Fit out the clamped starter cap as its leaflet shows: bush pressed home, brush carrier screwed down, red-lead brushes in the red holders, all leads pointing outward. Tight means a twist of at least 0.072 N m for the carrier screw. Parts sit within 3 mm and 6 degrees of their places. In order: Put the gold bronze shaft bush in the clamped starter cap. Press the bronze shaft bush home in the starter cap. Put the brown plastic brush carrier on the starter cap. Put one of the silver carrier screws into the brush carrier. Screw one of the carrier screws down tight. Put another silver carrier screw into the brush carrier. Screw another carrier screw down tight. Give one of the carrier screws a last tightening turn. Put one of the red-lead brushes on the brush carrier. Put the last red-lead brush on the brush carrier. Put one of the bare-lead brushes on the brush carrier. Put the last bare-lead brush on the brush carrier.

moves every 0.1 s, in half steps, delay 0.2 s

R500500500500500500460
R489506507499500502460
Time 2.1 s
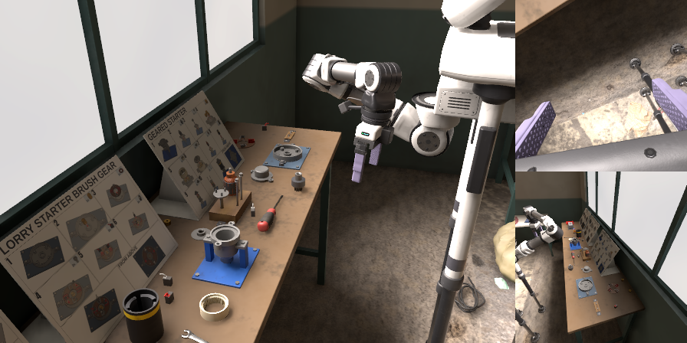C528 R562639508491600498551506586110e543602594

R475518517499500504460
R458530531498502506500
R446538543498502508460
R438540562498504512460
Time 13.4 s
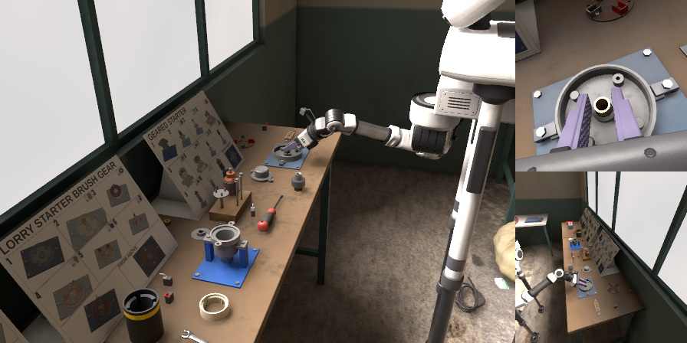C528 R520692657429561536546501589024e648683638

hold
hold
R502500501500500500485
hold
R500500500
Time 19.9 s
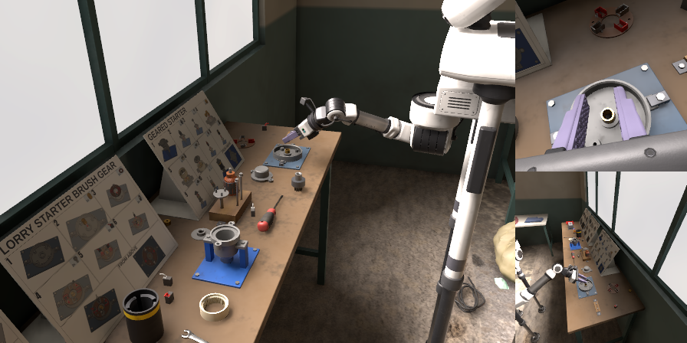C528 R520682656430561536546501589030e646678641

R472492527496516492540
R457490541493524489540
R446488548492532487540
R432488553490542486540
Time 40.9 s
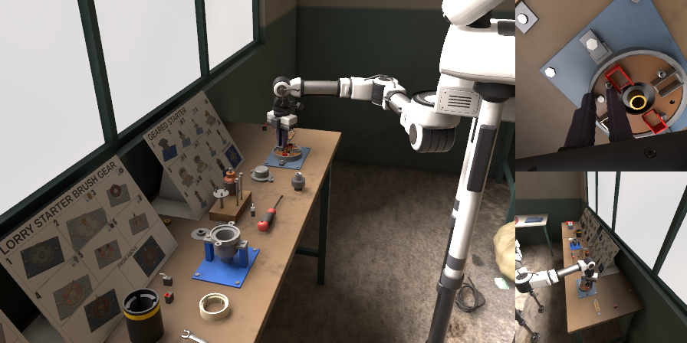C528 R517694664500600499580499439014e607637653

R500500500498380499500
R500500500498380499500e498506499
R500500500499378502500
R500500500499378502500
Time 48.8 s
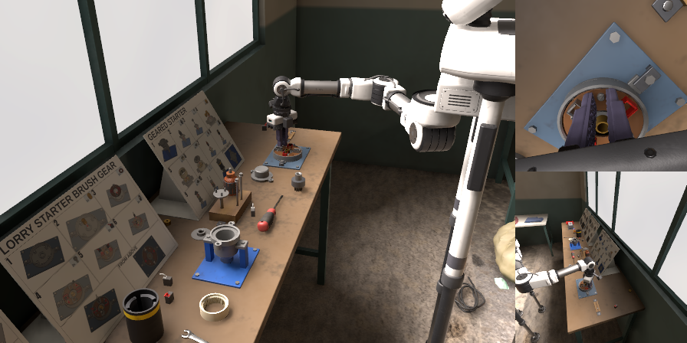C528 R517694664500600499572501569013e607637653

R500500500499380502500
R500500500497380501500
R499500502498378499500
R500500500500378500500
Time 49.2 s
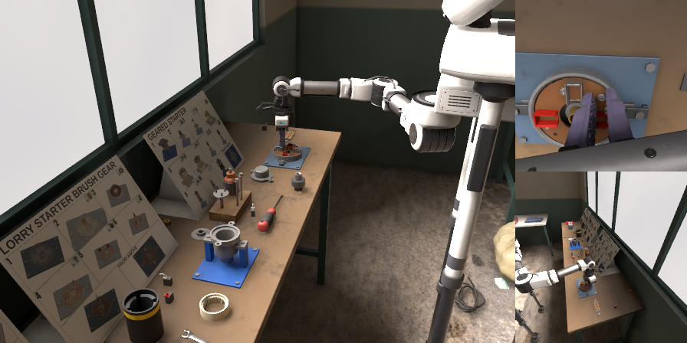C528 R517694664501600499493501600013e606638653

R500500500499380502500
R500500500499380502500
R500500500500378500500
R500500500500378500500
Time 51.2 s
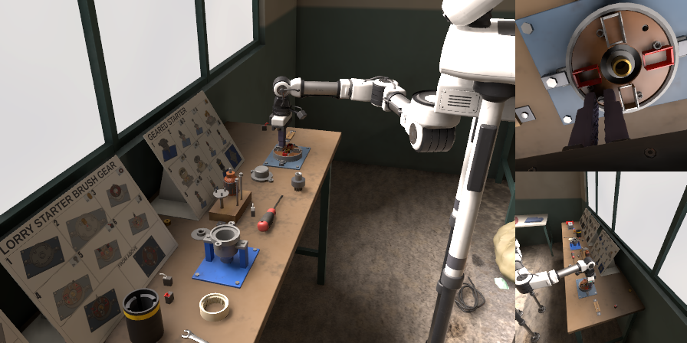C528 R517694665500600499467499405008e607638653

R500500500500548500500
R500500500500594500500
R500500500500616500500
R500500500501620498500
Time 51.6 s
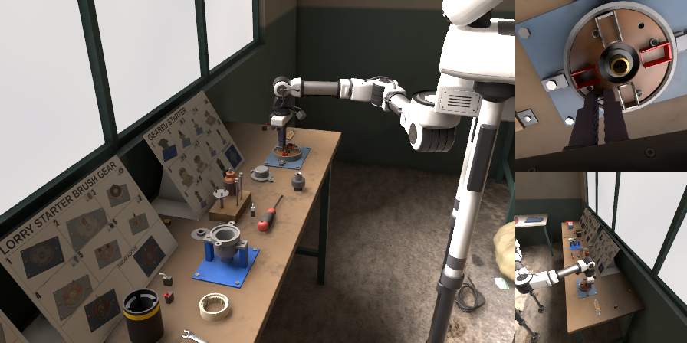C528 R517694665500600499455499411008e607638653

R500500500501620498500
R500500500500622500500
R500500500500622500500e502508501
R500500500501620498500
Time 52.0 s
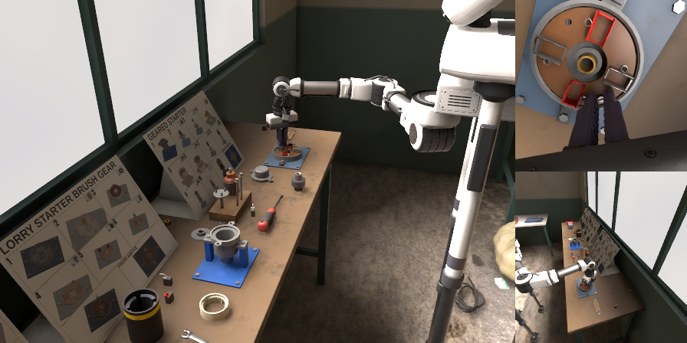C528 R517694665501600499403501475008e606637653

R500500500501620498500
R500500500502622501500
R500500500502622501500
R500500500500620500500
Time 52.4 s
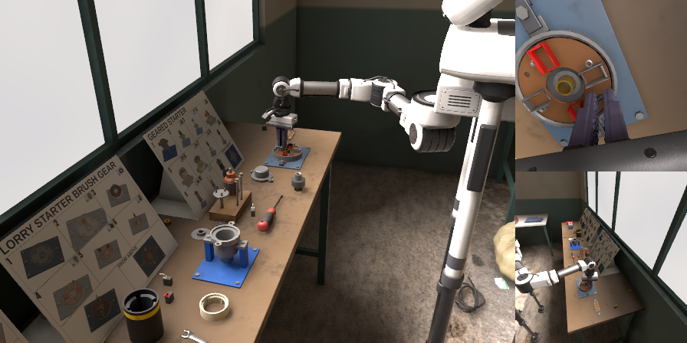C528 R517694665501600499419502559008e606638653

R502500501501620498500
R502500501501620498500
R502500501501622498500
R501500498500622500500e502506501
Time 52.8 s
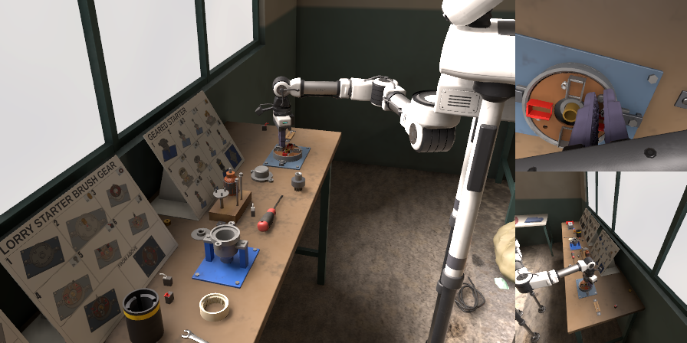C528 R517694665501600499493501600008e606638653

R501500498501620498500
R501500498501620498500
R500500500501620498500
R500500500500622500500
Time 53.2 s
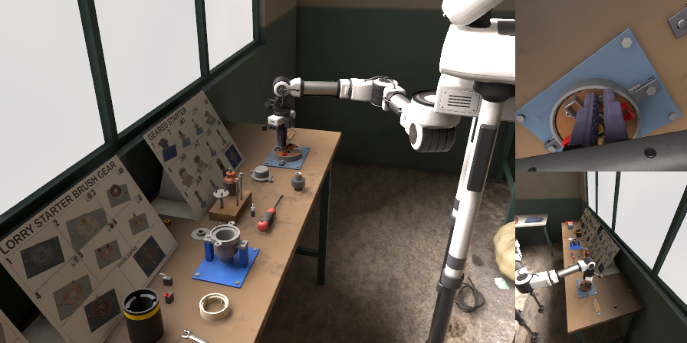C528 R517694665501600498572501569008e606638653

R500500500500622500500
R500500500501620498500
R500500500501620498500
R500500500501622498500e500506500
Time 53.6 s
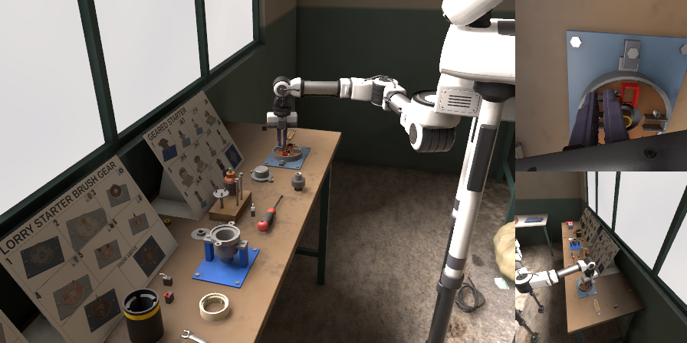C528 R517694664500600498599500488008e607637653

R500500500501622498500
R500500500501612498500
R502500501500572500500
R502500501500528500500
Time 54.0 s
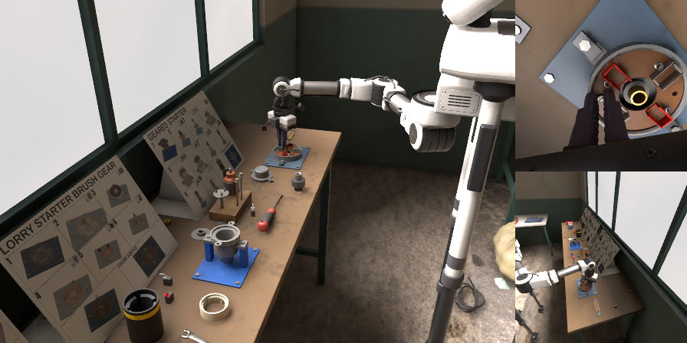C528 R517694665500600498554498416008e606638653

hold
hold
R500500500500500500506
hold
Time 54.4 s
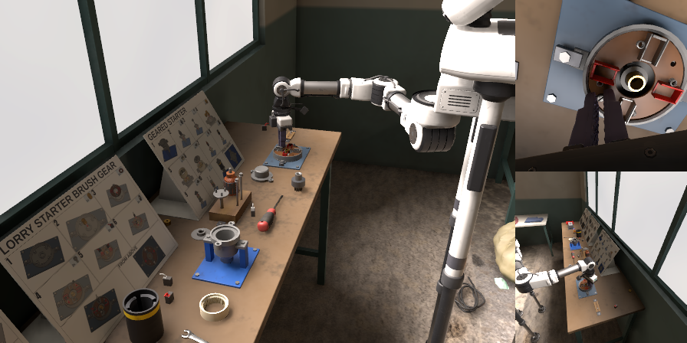C528 R517694665500600499525499403008e607637653

hold
hold
R500498500500492500500
R500498500500450500500
R500498500500406500500
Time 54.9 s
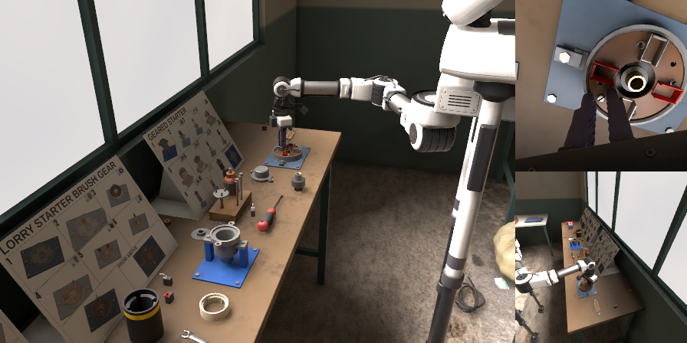C528 R517694665500600499525499403014e607637653

R500498500500384500500
R500500500500380500500
R500500500499380502500
R500500500499380502500
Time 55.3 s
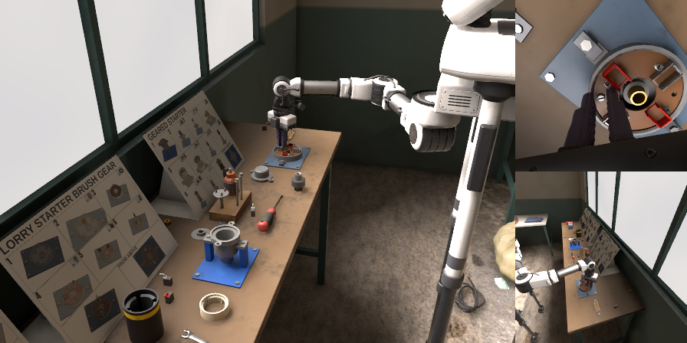C528 R517694665500600499572499431014e606637653

R500500500500378500500e500508500
R500500500500378500500
R500500500498380499500
R500500500499380502500
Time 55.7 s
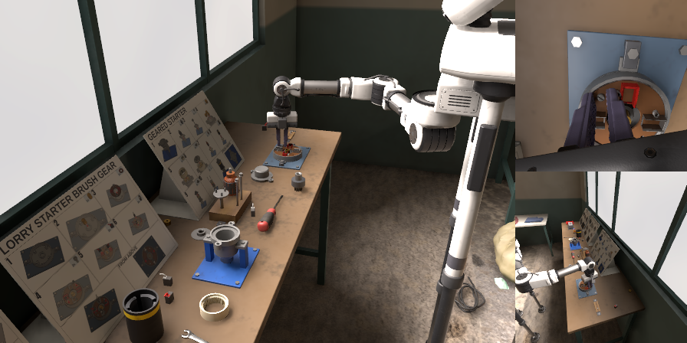C528 R517694665500600499599500511014e606637653

R500500500499378502500
R500500500500378500500
R500500500500380500500
R500500500499380502500
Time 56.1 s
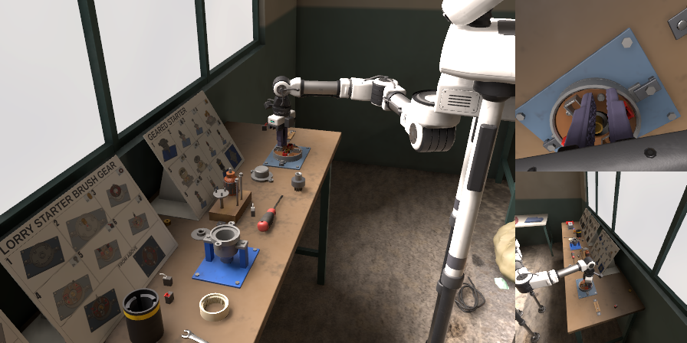C528 R517694665500600499555501584014e606638653

R500500500497380501500e500504500
R500500500500380500500
R500500500500378500500
R500500500500378500500
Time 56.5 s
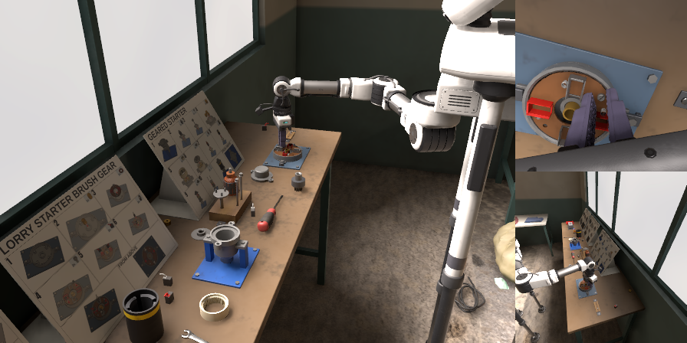C528 R517694665500600499471501596014e606637653

R500500500500380500500
R500500500499380502500e501510503
R500500500497380501500
R500500500498378499500
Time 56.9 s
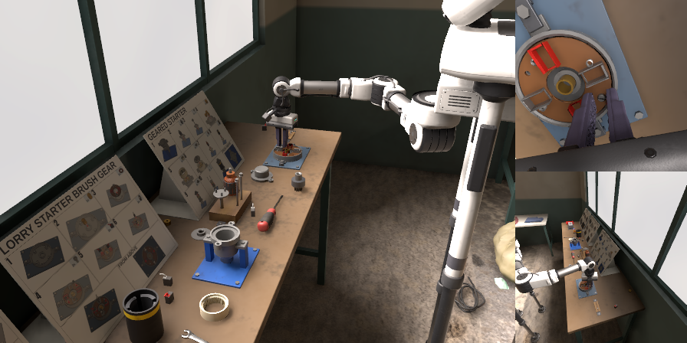C528 R517694665501600499408501539014e606637653

R500500500500378500500
R500500500500380500500
R500502500499380502500
R500502500499386502500
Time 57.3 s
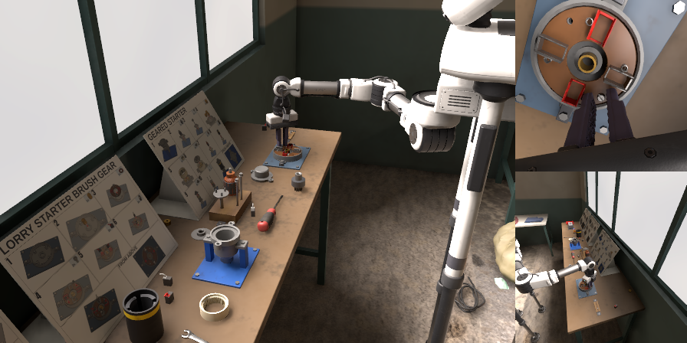C528 R517694665500600499411500454014e606638653

R500502500500428500500
R500500500501472498500
hold
hold
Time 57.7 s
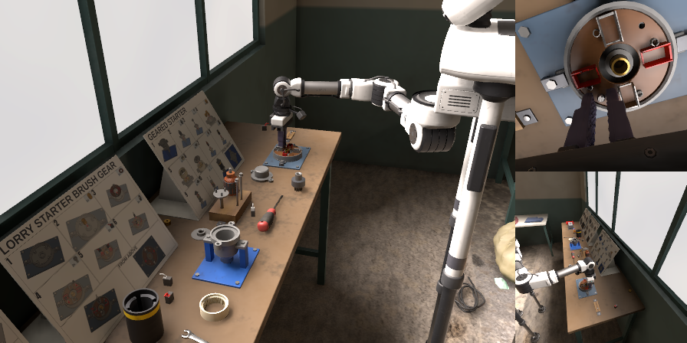C528 R517694665500600499465499406014e607638653

R500500500500502500497
hold
hold
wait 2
R500500500500500500497
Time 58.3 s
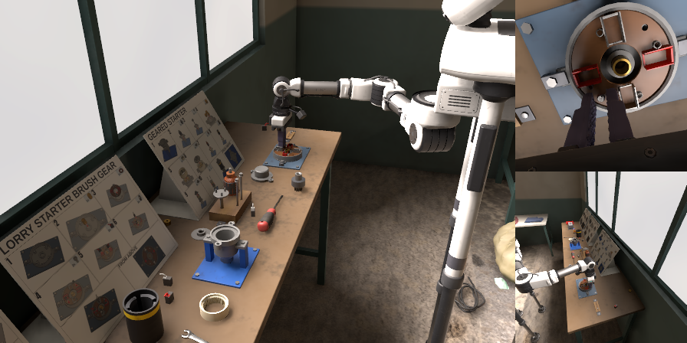C528 R517694665501600499467499406014e606638653

hold
hold
R500500500500508500500
R500500500500548500500
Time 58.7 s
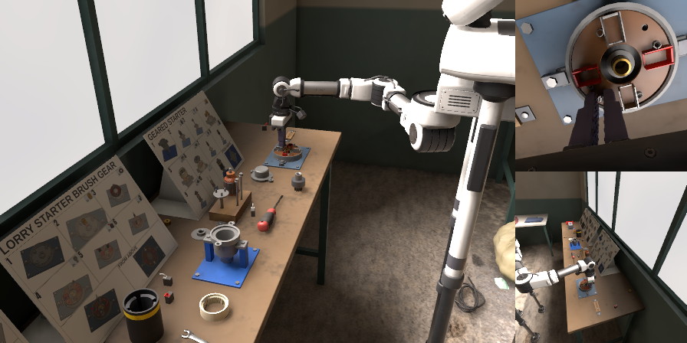C528 R517694665501600499467499406008e606638653

R500500500500592500500
R500500500500616500500e502508501
R500500500500620500500
R500500500500620500500
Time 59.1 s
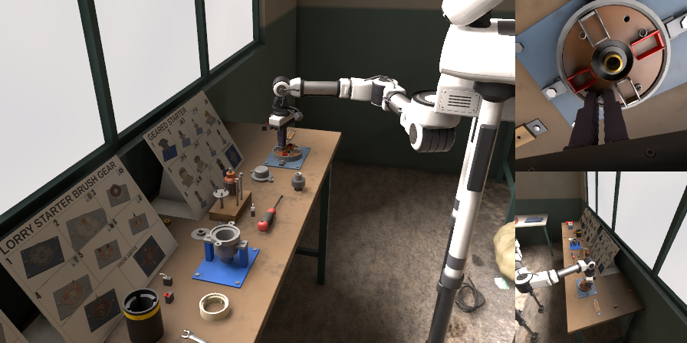C528 R517694665501600499438499422008e606637653

R500500500500622500500
R500500500501622498500
R500500500501620498500
R500500500503620499500
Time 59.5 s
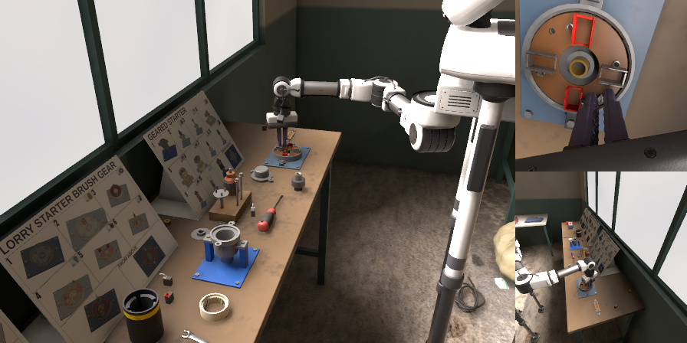C528 R517694665500600499400500497008e607638653

R500500500502622501500
R500500500500622500500
R500500500500620500500e502506501
R500500500501620498500
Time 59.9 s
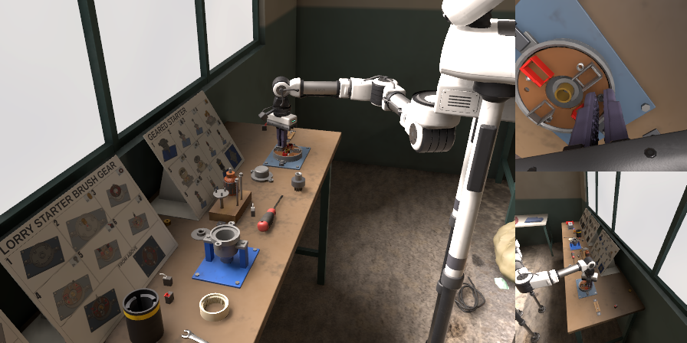C528 R517694665501600499434501575008e606637653

R500500500501620498500
R500500500500622500500
R500500500502622501500
R500500500503620499500
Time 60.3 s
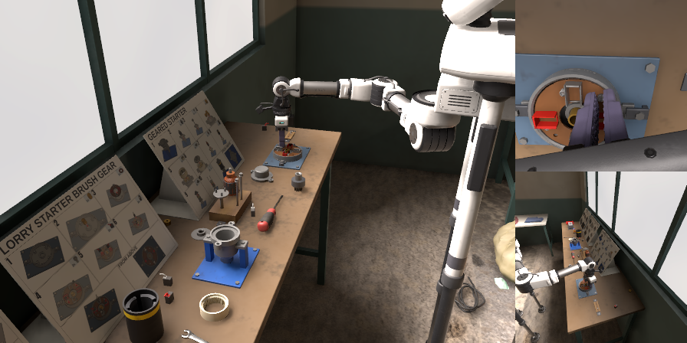C528 R517694665501600498515501599008e606638653

R500500500501620498500
R500500500500622500500
R500500500500622500500e502508501
R500500500501620498500
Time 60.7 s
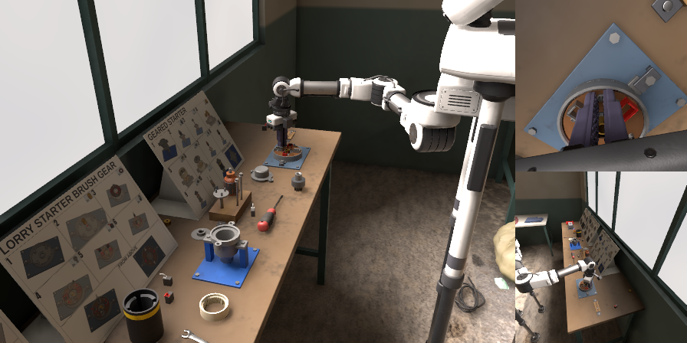C528 R517694665501600499586500551008e606637653

R500500500501620498500
R500500500501622498500
R500500500500622500500
R500500500500620500500
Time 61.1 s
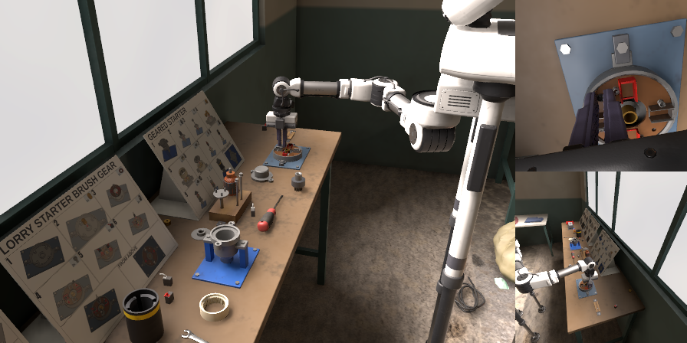C528 R517694665501600499594499467008e606638653

R500500500501612498500
R500500500501572498500
R500500500500528500500
hold
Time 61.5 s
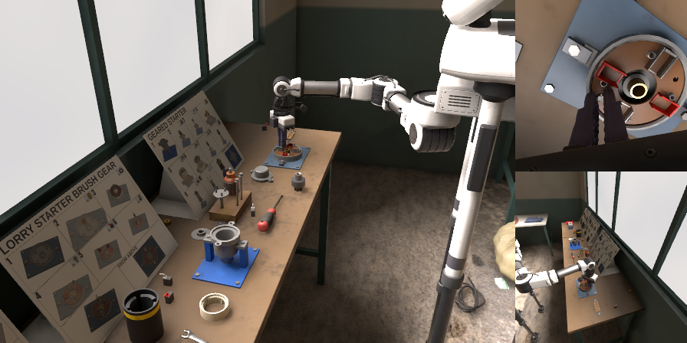C528 R517694665500600498537498407008e606637653

R500500500500500500500
R500500500500500500506
hold
hold
hold
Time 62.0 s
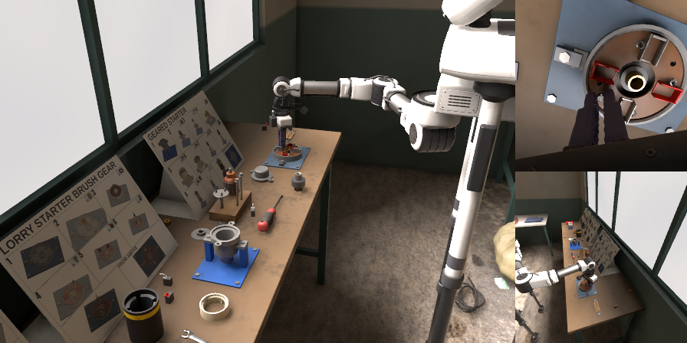C528 R517694665500600498525498403008e606637653

hold
hold
R500500500500492500500
R500498500500452500500
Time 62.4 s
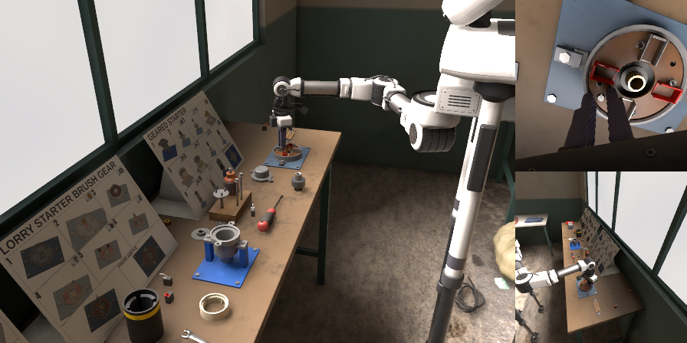C528 R517694665500600498525498403014e607637653

R500498500500406500500
R500498500500384500500
R500500500500380500500e500510500
R500500500499380502500
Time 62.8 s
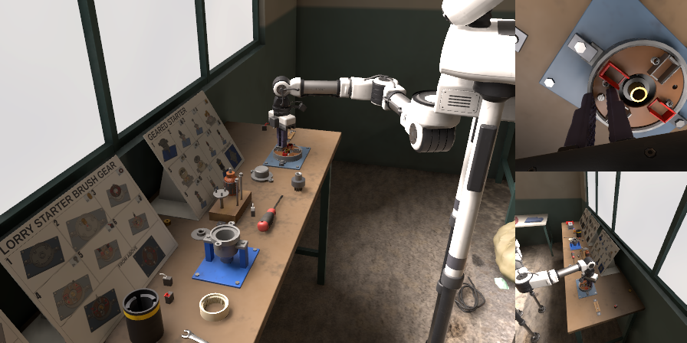C528 R517694665501600498564499423014e606637653

R500500500499378502500
R500500500499378502500
R501500498500380500500
R500500500500380500500
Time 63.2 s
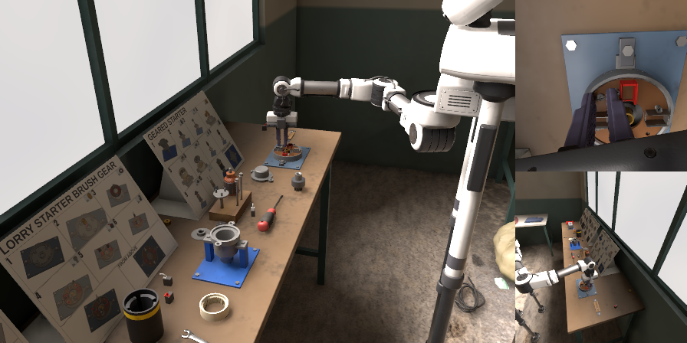C528 R517694665500600499600500500014e606638653

R500500500500380500500
R500500500499380502500
R500500500497378501500
R500500500500378500500
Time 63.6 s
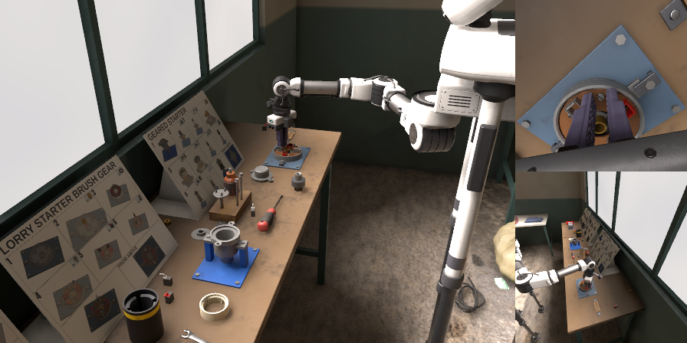C528 R517694665501600499564500577014e606637653

R500500500500380500500e500508500
R500500500500380500500
R500500500497380501500
R500500500499378502500
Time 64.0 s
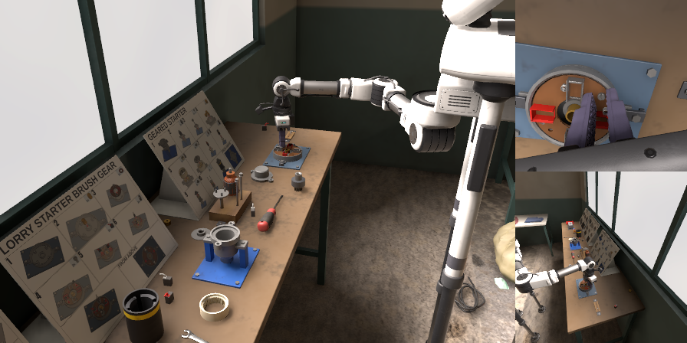C528 R517694665501600499482501598014e606638653

R500500500499378502500
R500500500500380500500
R500500500500380500500
R500500500500378500500
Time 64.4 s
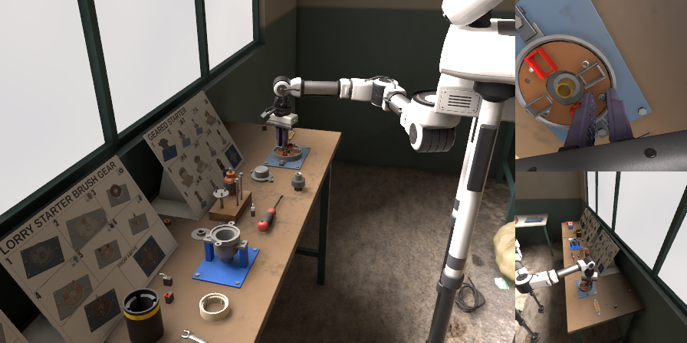C528 R517694665500600499413501549014e607638653

R500500500500378500500
R500500500498380499500
R500500500498380499500e500510500
R500502500499380502500
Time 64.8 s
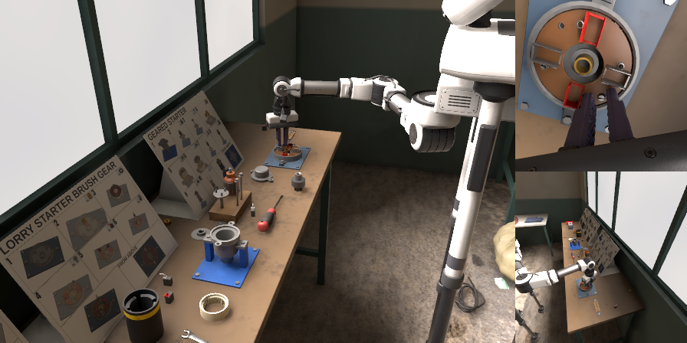C528 R517694665500600499403500475014e607637653

R500504500499388502500
R500502500500428500500
R500500500500472500500
hold
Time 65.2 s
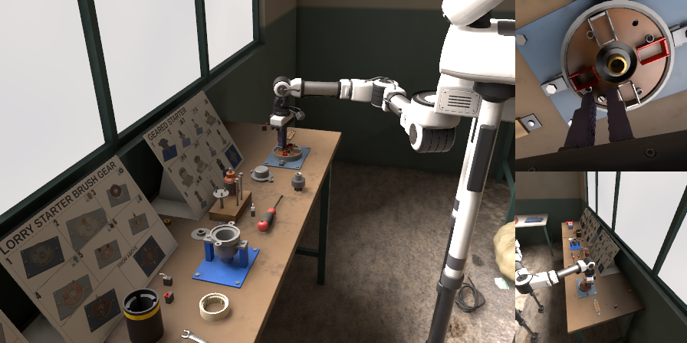C528 R517694665500600499462499408014e607639653

R500500500500500500500
hold
R500500500500500500497
hold
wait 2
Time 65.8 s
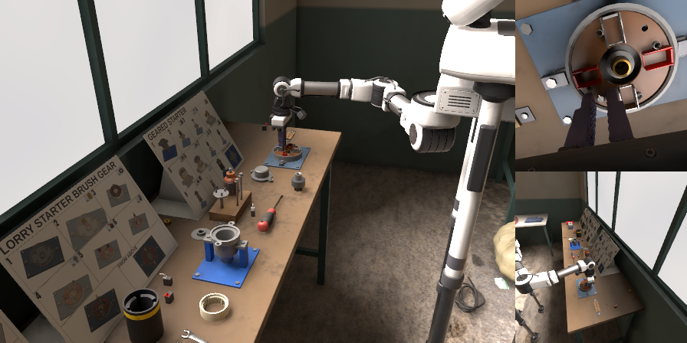C528 R517694665500600499467499406014e607639653

R500500500500500500497
hold
hold
hold
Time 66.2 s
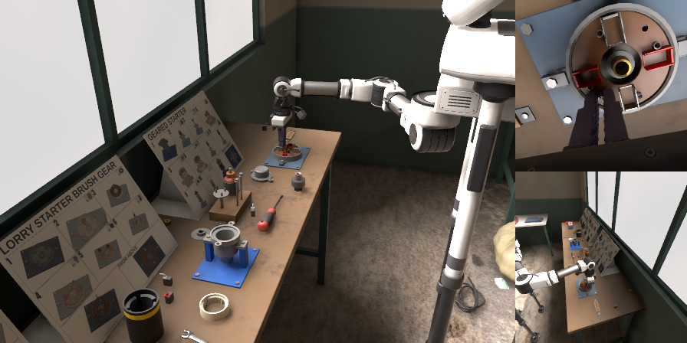C528 R517694665500600499467499406008e607639653

R500500500500508500500
R500500500500548500500
R500500500501592498500
R500500500501614498500
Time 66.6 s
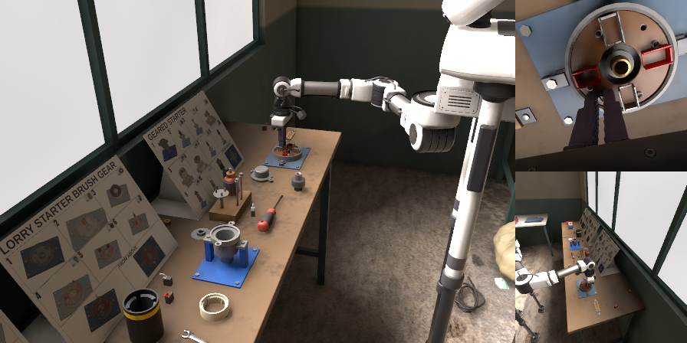C528 R517694665500600499462499408008e607639653

R500500500500620500500
R500500500500620500500
R500500500501620498500
R500500500501620498500e500504500
